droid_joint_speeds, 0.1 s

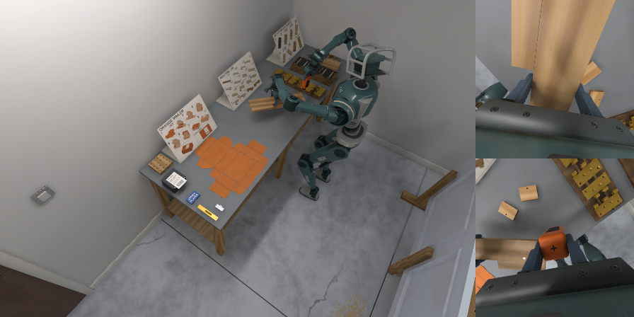R joints 127 23 -106 110 -71 83 -74, 405 -66 294, 20 -9 -98, -44 -90 0, 42. L joints 105 34 -110 84 -77 80 -83, 528 180 180, 1 0 -100, 76 -65 0, 76. Torso joints 417. Base. Camera -137 1575 1614, 33 -46 -82, -81 -59 1

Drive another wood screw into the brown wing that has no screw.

[0.01, 0.01, 0.01, 0.03, 0.00, 0.00, 0.02, 0.71, 0.01, 0.01, 0.00, 0.03, 0.00, 0.00, 0.02, 0.40, 0.000, 0.002, 0.037, 0.02]
